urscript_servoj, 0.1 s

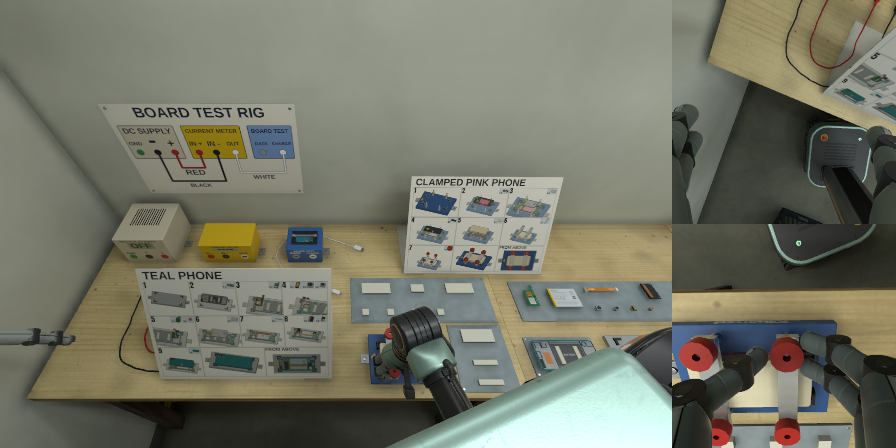R joints -24 -1 115 -1 -91 -73, 284 -232 58, 0 0 -100, 30 95 0, 25, tips 0 -21 146, 12 21 147, -12 20 146. L joints 11 49 113 52 -105 108, 466 408 309, 17 0 -98, 0 -100 0, 126, tips 0 75 145, 12 -74 147, -12 -74 147. Torso joints 879. Base. Head -20 49. Camera 125 -25 833, 62 -22 -76, -34 -94 0
servoj([-0.4169, -0.0223, 1.9996, -0.0197, -1.5829, -1.2720]) # right
rq_move(205) # right
set_thumb([0.000, -0.021, 0.146]) # right
set_index([0.012, 0.021, 0.147]) # right
set_middle([-0.012, 0.020, 0.146]) # right
servoj([0.1862, 0.8583, 1.9723, 0.9029, -1.8375, 1.8823]) # left
rq_move(0) # left
set_thumb([0.000, 0.075, 0.145]) # left
set_index([0.012, -0.074, 0.147]) # left
set_middle([-0.012, -0.074, 0.147]) # left
set_torso([0.879])
set_base([0.000, 0.000, 0.0000])
set_head([-0.3474, 0.8562])

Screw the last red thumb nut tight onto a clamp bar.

servoj([-0.4129, -0.0216, 1.9984, -0.0203, -1.5867, -1.7899]) # right
set_middle([-0.012, 0.021, 0.147]) # right
set_base([0.000, 0.000, 0.0002])
set_head([-0.3452, 0.8573])
